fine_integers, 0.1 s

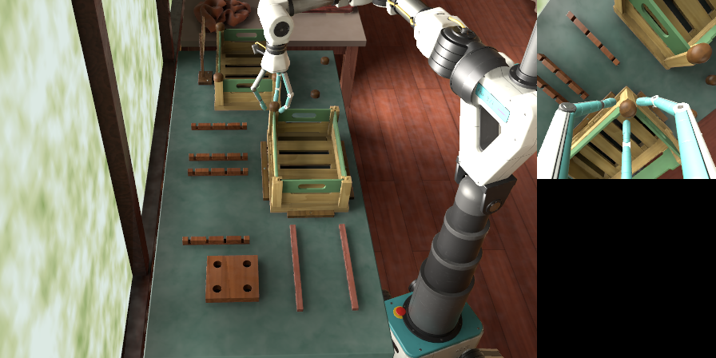R 354 -574 135, 0 0 -100, -100 7 0, 45, tips 0 -29 200, 25 14 200, -25 15 199. Base. Camera 949 829 1328, -27 -65 -71, -93 36 2
35437,-57363,13485,-21414,22984,-49,4456,0,-2875,19956,2512,1371,19957,-2463,1470,19937,0,0,0

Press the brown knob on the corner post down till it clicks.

35441,-57480,15633,-21411,22977,-62,4433,0,-2870,19972,2496,1376,19965,-2448,1448,19936,1,-10,0
